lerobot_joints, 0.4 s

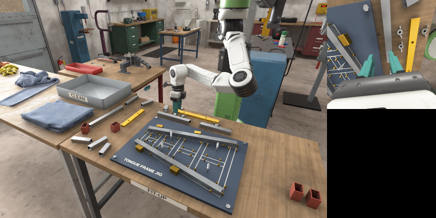R joints -30 67 124 142 131 90 -32, 556 -192 102, 0 0 -100, -100 -4 0, 42. Torso joints 540. Base. Camera 1439 200 658, -76 -42 -50, -48 88 -1
{"j1.pos": -30.0, "j2.pos": 66.7, "j3.pos": 124.3, "j4.pos": 141.5, "j5.pos": 130.8, "j6.pos": 89.7, "j7.pos": -31.6, "grip.pos": 44, "t1.pos": 539.5, "forward.pos": 0.0, "left.pos": 0.0, "turn_left.pos": 0.0}

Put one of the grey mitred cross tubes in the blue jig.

{"j1.pos": -21.8, "j2.pos": 62.5, "j3.pos": 124.6, "j4.pos": 138.9, "j5.pos": 133.2, "j6.pos": 91.4, "j7.pos": -35.4, "grip.pos": 44, "t1.pos": 539.6, "forward.pos": 0.2, "left.pos": 0.0, "turn_left.pos": 0.0}
